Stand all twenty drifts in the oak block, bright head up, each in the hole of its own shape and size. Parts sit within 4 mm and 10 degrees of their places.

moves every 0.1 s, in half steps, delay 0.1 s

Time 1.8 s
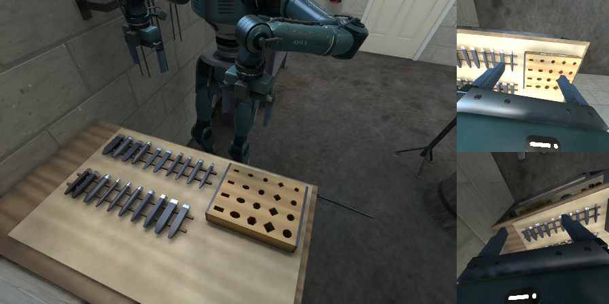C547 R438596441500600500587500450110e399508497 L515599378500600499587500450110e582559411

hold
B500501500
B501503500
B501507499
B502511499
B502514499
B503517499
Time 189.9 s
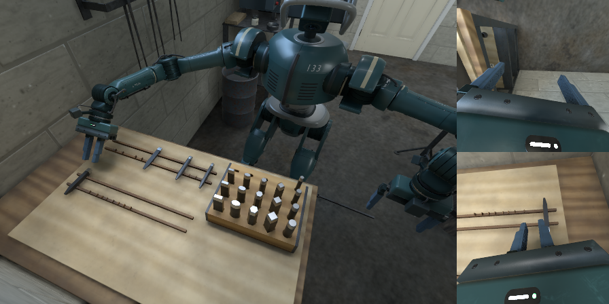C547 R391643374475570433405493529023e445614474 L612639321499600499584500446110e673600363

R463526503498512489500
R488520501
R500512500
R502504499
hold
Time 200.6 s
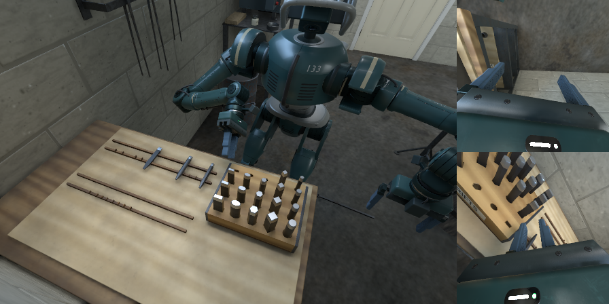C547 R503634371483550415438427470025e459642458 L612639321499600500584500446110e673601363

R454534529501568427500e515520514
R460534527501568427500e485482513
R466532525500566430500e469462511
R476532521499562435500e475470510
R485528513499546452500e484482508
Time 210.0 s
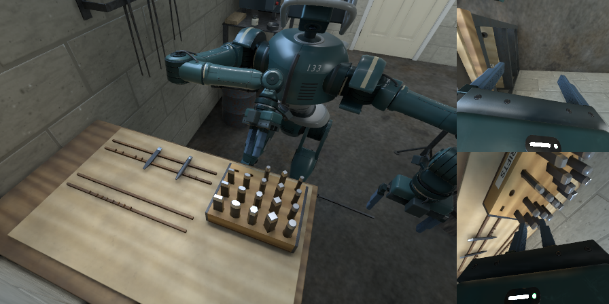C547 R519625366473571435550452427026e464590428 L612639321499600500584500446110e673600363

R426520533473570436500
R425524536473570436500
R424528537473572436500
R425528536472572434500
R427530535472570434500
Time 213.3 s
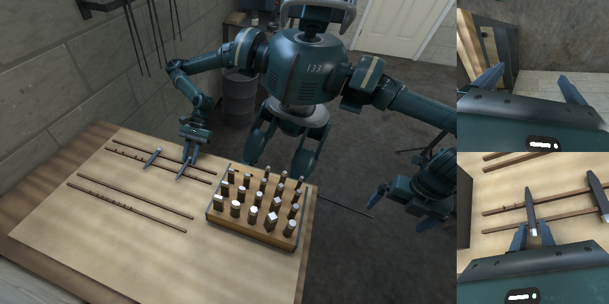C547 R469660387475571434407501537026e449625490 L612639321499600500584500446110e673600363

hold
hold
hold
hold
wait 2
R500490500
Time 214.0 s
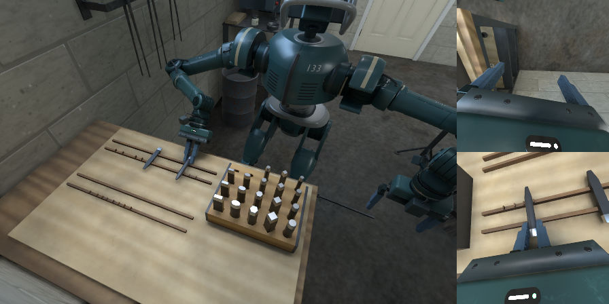C547 R469660387475571434407501537015e449625490 L612639321499600500584500446110e673600363

R500480500
R500464500
R503452501499498503500
R511448498505486514500e490478482
R521450495511472527500
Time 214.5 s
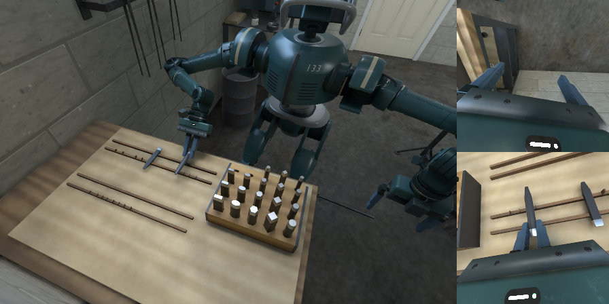C547 R469651387475571434406499535015e448623490 L612639321500600500584500446110e673600363

R532454493514460539500
R540456492517450546500
R549458491522442553500
R553460488525436558500
R558462485526432562500
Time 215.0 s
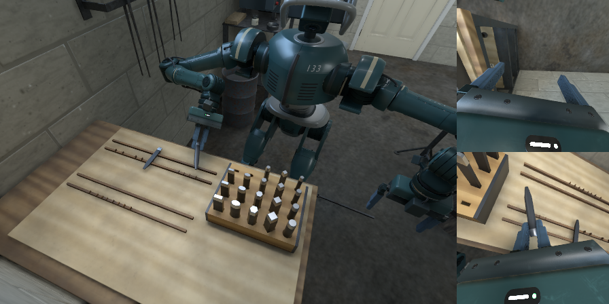C547 R480639385475571435411457488015e446618478 L612639321500600500584500446110e673600363

R560462481525430565500
R562464477525430565500e505454419
R564466473528428566500
R563468472527430564500
R564470469527430564500
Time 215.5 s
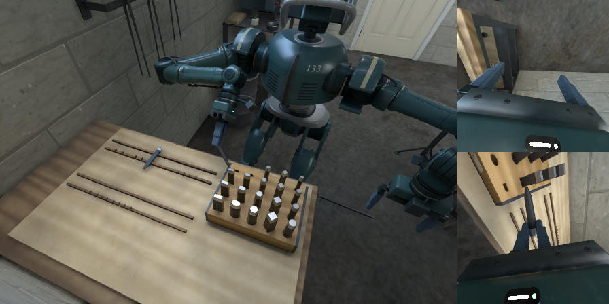C547 R497629379474572435477430432015e448607456 L612639321500600499584500446110e673600363

R564472466525428565500
R562476463525428565500
R556480465524432561500
R552482467524436556500
R549486469522440553500
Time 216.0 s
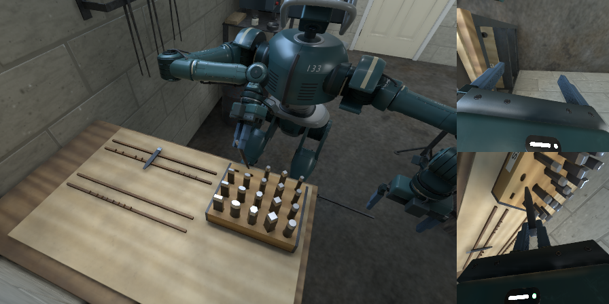C547 R513623370474571435562460432015e457592436 L612639321500600499584500446110e673600363

R541492472518448548500
R533498478515456540500
R525504483511466531500
R513512491507482517500
R505518497
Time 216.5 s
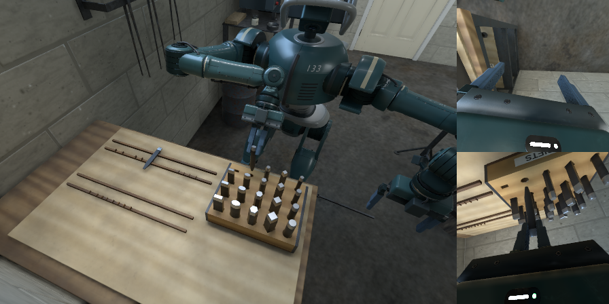C547 R523622364474571435592499462015e466582427 L612639321500600500584500446110e673600363

R500512500
R500504500
hold
R500500500
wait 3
R498508501499500503500
R497516499
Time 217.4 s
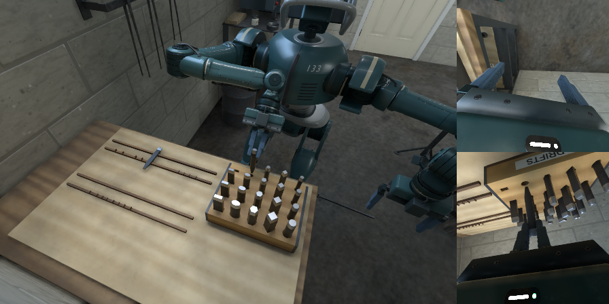C547 R523625363474571435593499462015e467583426 L612639321499600500584500446110e673600363

R499524498
R500532500498500501500
R501536502
R500536500
R500532500
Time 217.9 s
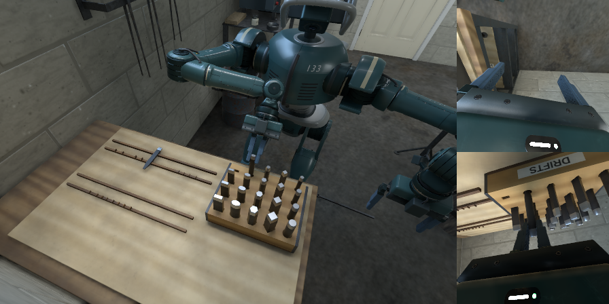C547 R522632363473570434593501462015e467587425 L612639321500600500584500446110e673600363

R500526500
R500518500
R500512500
hold
R500502500
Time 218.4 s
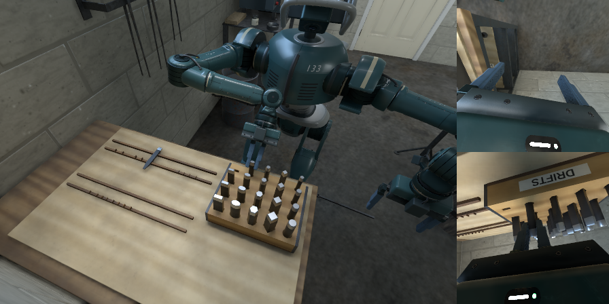C547 R522638363473570434593501462015e467590425 L612639321499600500584500446110e673600363

hold
hold
R500500500500500500511
hold
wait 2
R500494500
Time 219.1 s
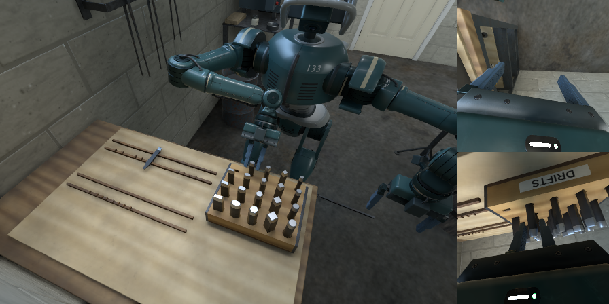C547 R522639363473570434593501462026e467590424 L612639321499600500584500446110e673600363

R500482500
R498468501
R498454501
R492448503497506492500
R478460510494520480500
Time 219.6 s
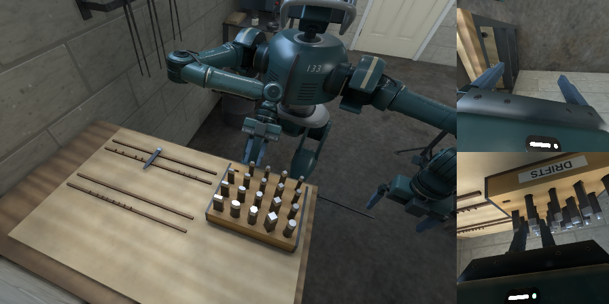C547 R522632363473570434593501462026e467587425 L612639321500600500584500446110e673600363

R460472520489534469500
R445484525482546459500
R434494531478554450500
R424500535476560444500
R418506539476564439500
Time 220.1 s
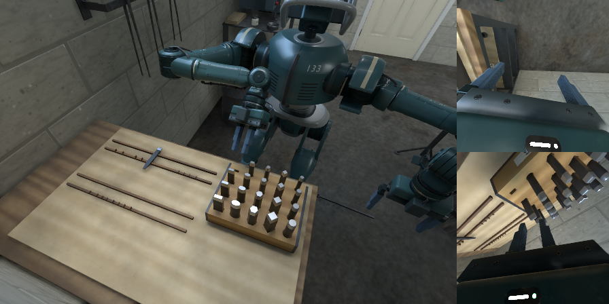C547 R510625369473571435569467436026e457590437 L612639321499600500584500446110e673600363

R413514542474566438500
R407518544473570436500
R404522544473570436500
R402524545475570435500
R401528546474572433500
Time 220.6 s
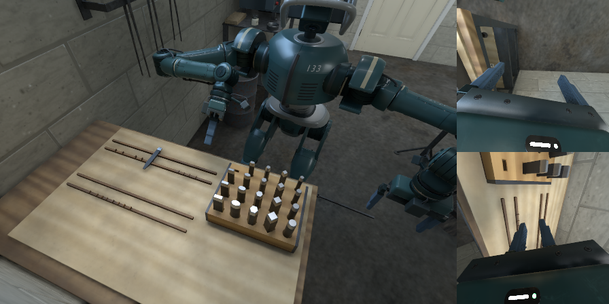C547 R486628380474571435489431429026e445604465 L612639321499600500584500446110e673600363

R402528545473572436500
R404530544473570436500
R410530542473568436500
R414532541474568438500
R421532537476562444500
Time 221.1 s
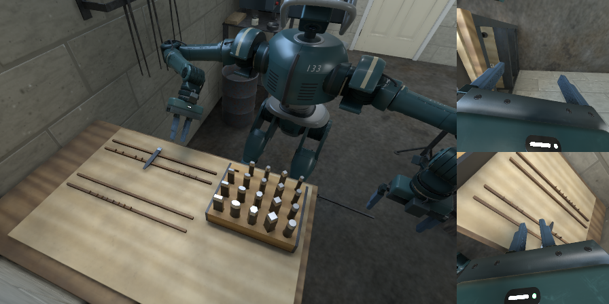C547 R459636392475571435415451479026e446607498 L612639321499600500584500446110e673600363

R430530533478558447500
R441528528481550455500
R454528521485540464500
R470528513490526475500
R487524506
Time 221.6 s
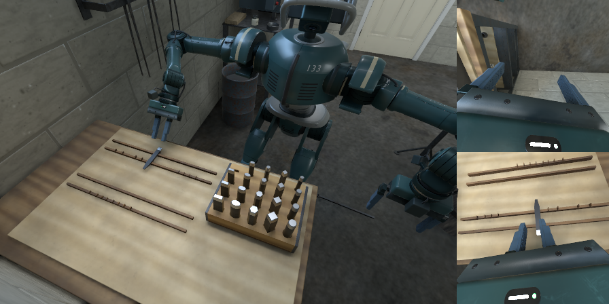C547 R442645400475571435405496532026e451603512 L612639321499600500584500446110e673600363

R497518502
R500508500
hold
hold
hold
hold
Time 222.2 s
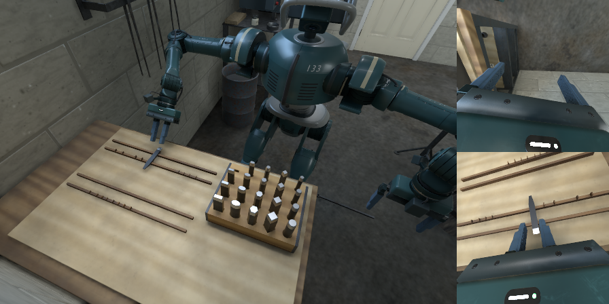C547 R440649401475571434407501537026e451603512 L612639321499600500584500446110e673600363

R497510492500502500500
R495520486
R495530489
R497534495
R499534498
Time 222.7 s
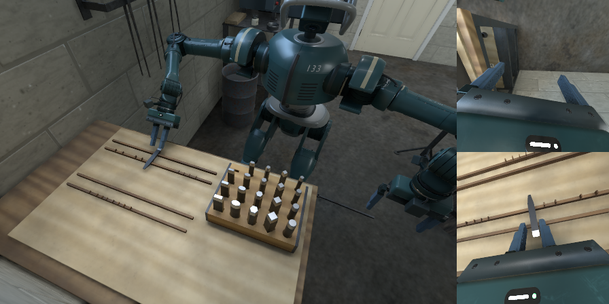C547 R439653399474571435407501537026e451605510 L612639321499600500584500446110e673600363

R500530500
R500522500
R500514500
R500506500
hold
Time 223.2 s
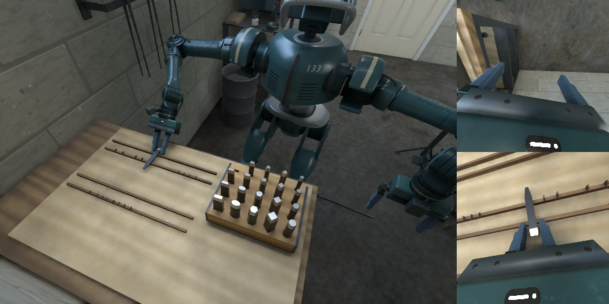C547 R439660399474571435407501537026e450607509 L612639321499600500584500446110e673600363

hold
R500500500500500500474
hold
hold
hold
hold
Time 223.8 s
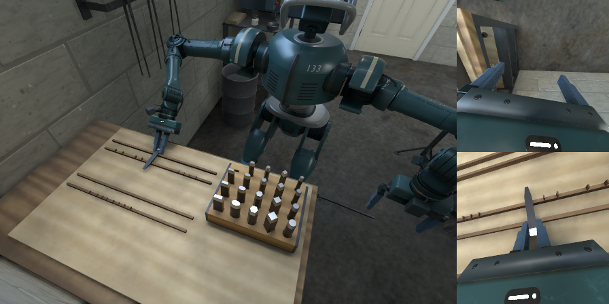C547 R439660399474571435407501537015e450607509 L612639321499600500584500446110e673600363

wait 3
R500490500
R500480500
R500464500
R503454501499498503500
R514450493505486514500
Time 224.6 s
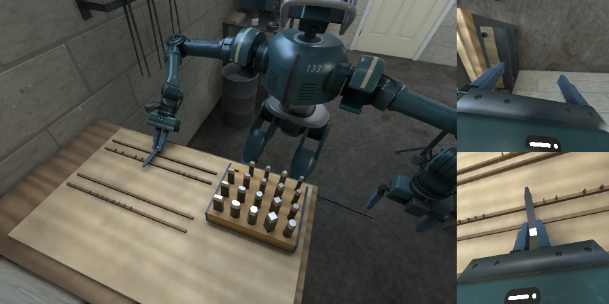C547 R439655399474571435407501537015e450606510 L612639321500600500584500446110e673600363

R529450485510472525500
R543454481515460536500e490496475
R553456478519452545500
R561456473522442553500
R571458469523436559500
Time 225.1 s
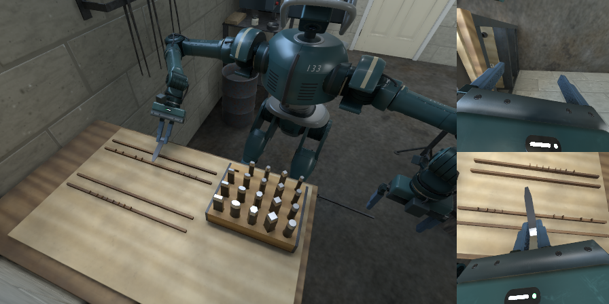C547 R448642395474571435404473508015e449605505 L612638321500600499584500446110e673600363

R577460467526432562500
R580462465527430564500
R582466464526430562500
R585466462527430564500e490486403
R586468463525430565500e498474397
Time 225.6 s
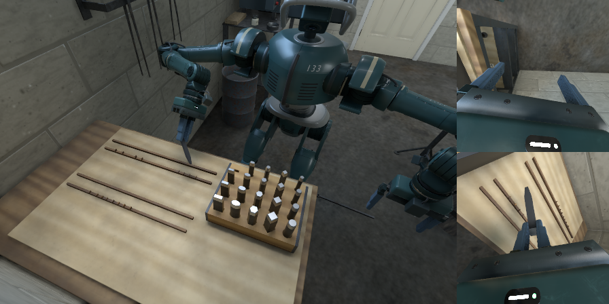C547 R469632386474571435450432446015e444607485 L612639321500600499584500446110e673600363

R588470462525428565500
R585474464527430564500
R580476465527430564500
R577480467526432562500
R571482469525436558500
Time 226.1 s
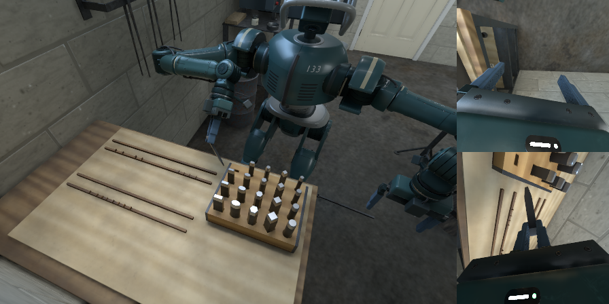C547 R492624376474571435539446425015e447598457 L612638321500600500584500446110e673601363

R564488473523440555500
R558492475519446550500
R547498480515456540500
R536504485513466530500
R519512492507480517500
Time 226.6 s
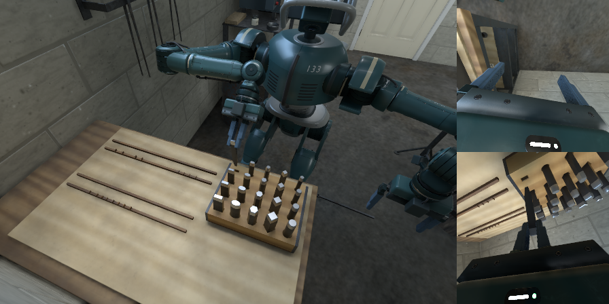C547 R509621369473571435589492455015e456587439 L612639321500600500584500446110e673601363

R505516497
R500514500
hold
hold
hold
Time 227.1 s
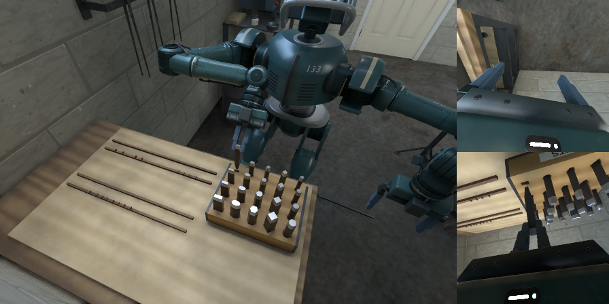C547 R511624368474571435593500462015e458587437 L612639321499600500584500446110e673601363

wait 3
R498508501501500502500
R497516499
R498526501
R500532500
R500534500
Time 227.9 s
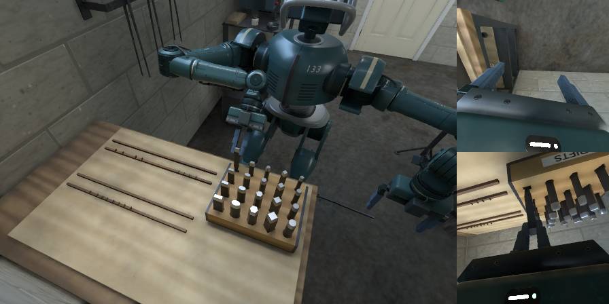C547 R511629368473571435593500462015e457589436 L612639321499600500584500446110e673601363

R500536500
R500532500
R500526500
R500518500
R500512500
